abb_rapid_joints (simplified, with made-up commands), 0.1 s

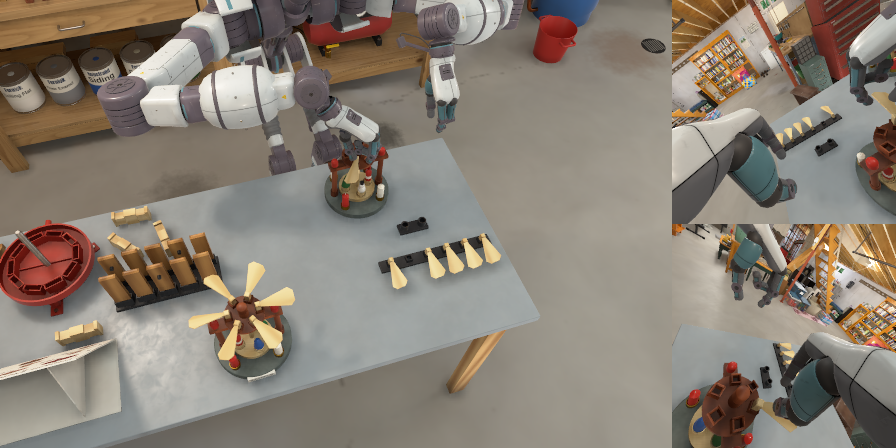R joints 138 49 -89 120 83 -59 29, 670 -36 246, 7 3 -100, 68 73 7, 11, tips 21 36 153, 23 80 155, 9 55 86. L joints 118 59 -60 127 69 -90 56, 657 197 274, 5 -2 -100, -99 13 -5, 22, tips 21 -28 153, 22 -87 155, 9 -54 93. Torso joints 325. Base. Camera 1475 -479 1299, -50 23 -83, 42 91 0
T_ROB_R: MoveAbsJ [138.0,48.8,-89.3,120.0,83.2,-59.1,29.4], v10, fine, tool0;
T_ROB_R: g_MoveTo 10.7;
T_ROB_R: Set_thumb [21.2,36.1,153.2];
T_ROB_R: Set_index [23.2,79.7,154.8];
T_ROB_R: Set_middle [8.9,54.6,86.3];
T_ROB_L: MoveAbsJ [117.8,59.4,-59.7,127.5,69.0,-89.9,56.1], v10, fine, tool0;
T_ROB_L: g_MoveTo 22.3;
T_ROB_L: Set_thumb [21.3,-28.2,152.9];
T_ROB_L: Set_index [22.2,-87.4,154.9];
T_ROB_L: Set_middle [9.0,-54.4,92.5];
Set_torso [324.9];
Set_base [0.0,0.0,0.0];

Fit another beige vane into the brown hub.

T_ROB_R: MoveAbsJ [135.8,46.6,-88.6,110.8,91.4,-56.5,14.6], v400, fine, tool0;
T_ROB_R: g_MoveTo 10.3;
T_ROB_R: Set_thumb [21.6,36.2,153.5];
T_ROB_R: Set_index [23.0,79.3,154.8];
T_ROB_R: Set_middle [8.9,54.6,92.3];
T_ROB_L: MoveAbsJ [117.9,59.4,-59.6,127.5,69.0,-89.9,56.0], v10, fine, tool0;
T_ROB_L: g_MoveTo 22.4;
T_ROB_L: Set_index [22.3,-87.6,154.3];
T_ROB_L: Set_middle [8.9,-54.4,92.2];
Set_base [0.1,0.0,0.0];
